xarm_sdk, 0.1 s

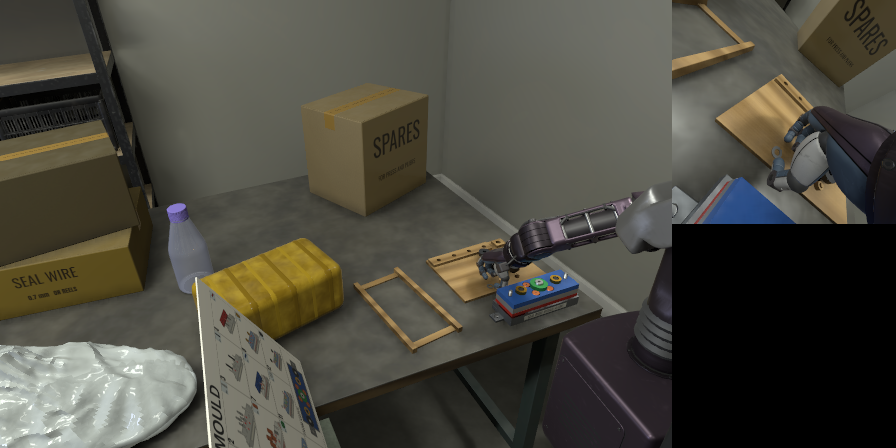R 548 -80 14, 0 0 -100, 97 23 0, 14, tips 14 20 91, 14 58 91, 5 36 63, -8 34 55, -18 33 50. Base. Camera -256 405 741, 84 -14 -52, -20 -98 -7
arm.set_servo_cartesian([548.2, -80.0, 13.9, 179.8, -0.1, 103.2])
arm.set_gripper_position(153)
arm.move_thumb(14.0, 20.3, 90.8)
arm.move_index(14.1, 58.3, 91.3)
arm.move_middle(5.2, 36.4, 62.7)
arm.move_ring(-8.2, 33.7, 55.4)
arm.move_little(-18.2, 33.0, 50.1)
base.move(0.0, 0.0, 0.0)

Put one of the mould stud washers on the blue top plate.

arm.set_servo_cartesian([548.9, -79.8, 6.2, 179.7, -0.1, 103.1])
arm.move_thumb(14.1, 20.7, 90.6)
arm.move_index(13.7, 58.4, 91.3)
arm.move_middle(5.2, 36.4, 62.2)
arm.move_ring(-8.2, 33.8, 55.3)
arm.move_little(-18.0, 32.6, 49.6)
base.move(0.1, 0.0, 0.0)
